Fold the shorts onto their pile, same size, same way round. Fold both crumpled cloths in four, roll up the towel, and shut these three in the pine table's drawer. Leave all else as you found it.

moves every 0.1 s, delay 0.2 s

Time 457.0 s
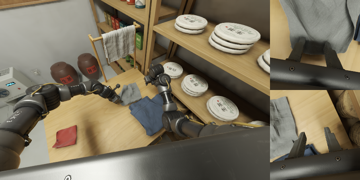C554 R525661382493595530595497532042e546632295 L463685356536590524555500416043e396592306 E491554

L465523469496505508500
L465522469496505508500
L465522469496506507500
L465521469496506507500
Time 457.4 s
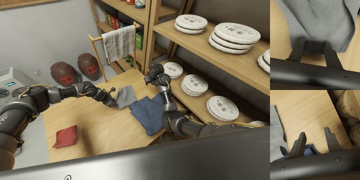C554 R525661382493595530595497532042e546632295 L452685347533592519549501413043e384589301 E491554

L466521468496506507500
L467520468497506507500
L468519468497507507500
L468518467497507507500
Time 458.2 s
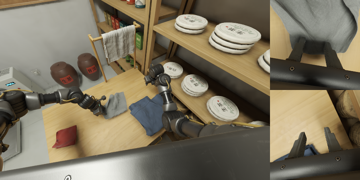C554 R525661382493595530595497532042e546631294 L434685329527596511537501407043e371586293 E491554

L473514466498507506500
L474513466498507506500
L476512467498507505500
L478511470498506504500
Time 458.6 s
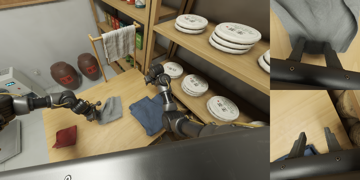C554 R525661382493595530595497532042e546631294 L426685318523597508530501405043e364584287 E491554

L481510474499505504500
L485508480499503503500
L490508486499502502500
L494508492
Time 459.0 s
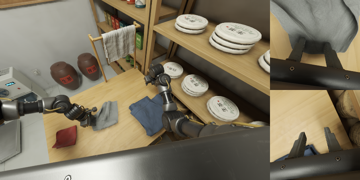C554 R525661382493595530595497532042e546631294 L419685307519598505522501403043e359582281 E491554

L496508495
hold
hold
L498500498
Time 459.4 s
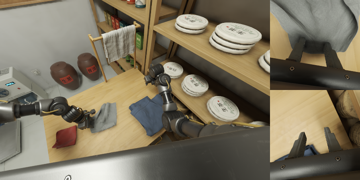C554 R525661382493595530595497532042e546631294 L417685305518598505521501402043e358582280 E491554

L496498496
L497491497
L498483498
L501473500502498500500
L503470499504496500500
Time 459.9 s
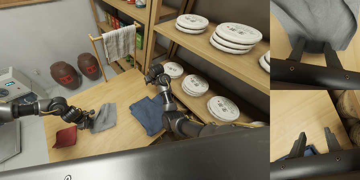C555 R525661381493595530595497532042e547631294 L417684304518598504521500402043e358581279 E491554

L508470498505493499500
L513471496506492499497
L518472493507491499500
L523473492507491499500e503494508
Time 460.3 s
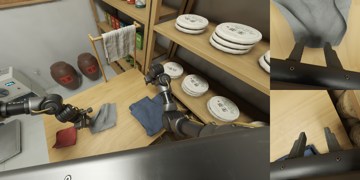C555 R525661382493595530595497532042e547631294 L419672304518598510527505404043e354575277 E491554

L525478491506492499500e508497514
L524483491505493499500e512499518
L519488493504495499500e511500516
L513492495503497499500
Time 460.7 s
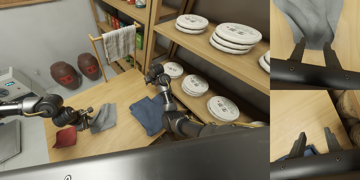C555 R525661382493595530595497532042e547631294 L426663301518596520537512408040e355574280 E491554

L507496498
hold
hold
hold
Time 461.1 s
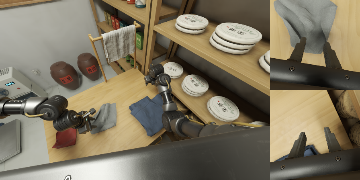C555 R525661382493595530595497532042e547631294 L431659299518595525541516410040e359574284 E491554

hold
R499500500 L501500500 B500500502
R498500500 B500500504
R495500501500499500500 L502500501 B500500507
R494500501 L502501502 B500500509
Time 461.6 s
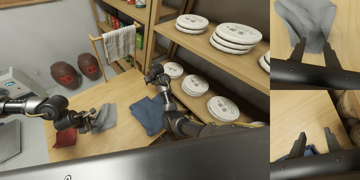C555 R525661382493595530595497532042e547631294 L432659299518595525541515410040e359574285 E491554

R493500501500499500500 L503501503500501500500 B500500511
R494500501500499500500 L504500504500502500500 B500500513
R494500501 L506499504500502500500 B500500515
R494500500500499500500 L508500505500502500500 B500500516
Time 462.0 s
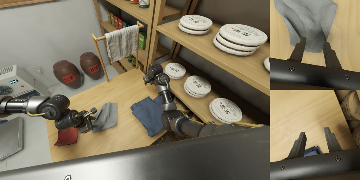C555 R523661382493595530594497533042e547631294 L433660300518595524541515410040e360574286 E491554

R494500500500499500500 L509500506500503500500 B500500518
R495500500 L510500507500504500500 B500500520
R495500501500499500500 L510500508500504500500 B500500521
R495500500500499500500 L511500508500504500500 B500500522
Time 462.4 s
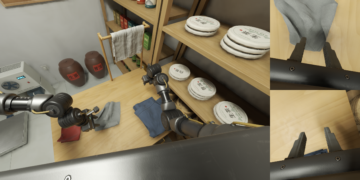C555 R520661382492595530594497534042e545630295 L436659302519595524537515408040e363574289 E491554

R496500501 L513500509500504500500 B500500523
R497500500500499500500 L514500509500505500500 B500500524
R497500501 L515500509500505500500 B500500525
R497500500 L515500509500505500500 B500500525
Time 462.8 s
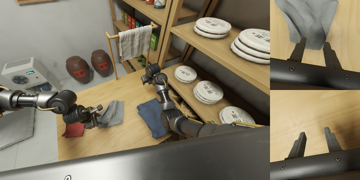C555 R519661382492595530594497535042e546630295 L440659305520595523533515407040e367574293 E491554

L516500509500505500500 B500500525
R499500500 L517500510500505500500 B500500526
R499500500 L517500509500505500500 B500500526
L517500509500505500500 B500500526
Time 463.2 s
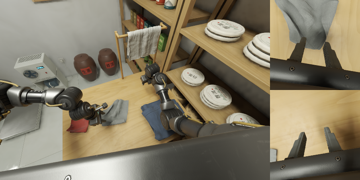C555 R518661383492595530593497536042e545630295 L446660309521595521526515405040e372574297 E491554

L517500509500505500500 B500500525
R501500500 L518499509500506500500 B500500524
R503500500 L518499508500506500500e516497512 B500500523
R504500500 L518499508500505500500 B500500522
